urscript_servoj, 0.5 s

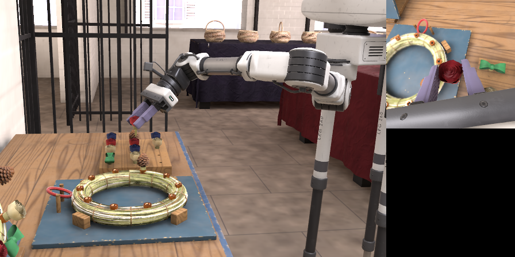R joints -45 108 89 115 124 76 -87, 838 -76 173, 76 12 -64, 16 -99 0, 36. Torso joints 577. Base. Camera 1174 1117 482, -38 -89 -26, -92 39 2
servoj([-0.7899, 1.8783, 1.5553, 2.0004, 2.1627, 1.3343, -1.5214])
rq_move(172)
set_torso([0.577])
set_base([0.000, 0.000, 0.0000])

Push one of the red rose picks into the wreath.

servoj([-0.7795, 1.8144, 1.6020, 1.7436, 2.1796, 1.1733, -1.3233])
rq_move(178)
set_base([0.000, 0.000, 0.0001])
